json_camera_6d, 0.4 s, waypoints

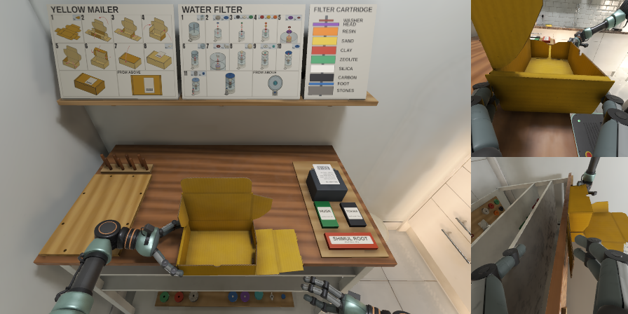R 220 406 631, -85 -11 51, -22 -81 -55, 76, tips 0 -47 146, 12 47 147, -12 47 147. L -162 288 678, 96 21 18, 0 66 -75, 126, tips 0 83 140, 12 -82 140, -12 -81 141. Base. Head 0 41. Camera 1563, 0 -75 -66
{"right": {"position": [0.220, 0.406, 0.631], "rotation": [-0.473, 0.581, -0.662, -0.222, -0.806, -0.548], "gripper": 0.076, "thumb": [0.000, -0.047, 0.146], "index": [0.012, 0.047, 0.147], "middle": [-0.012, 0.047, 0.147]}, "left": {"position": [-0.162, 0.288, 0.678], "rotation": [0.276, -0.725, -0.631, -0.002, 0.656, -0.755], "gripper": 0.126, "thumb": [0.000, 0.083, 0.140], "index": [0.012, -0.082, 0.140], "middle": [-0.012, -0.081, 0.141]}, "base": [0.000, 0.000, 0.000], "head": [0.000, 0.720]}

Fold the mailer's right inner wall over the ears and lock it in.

{"right": {"position": [0.218, 0.437, 0.661], "rotation": [-0.473, 0.583, -0.660, -0.230, -0.805, -0.546], "gripper": 0.061, "thumb": [0.000, -0.040, 0.146], "index": [0.012, 0.039, 0.147], "middle": [-0.012, 0.038, 0.147]}, "left": {"position": [-0.162, 0.288, 0.678], "rotation": [0.275, -0.719, -0.639, -0.002, 0.664, -0.748], "gripper": 0.126, "thumb": [0.000, 0.060, 0.148], "index": [0.012, -0.063, 0.147], "middle": [-0.012, -0.060, 0.149]}, "base": [0.000, 0.000, 0.000], "head": [0.000, 0.721]}
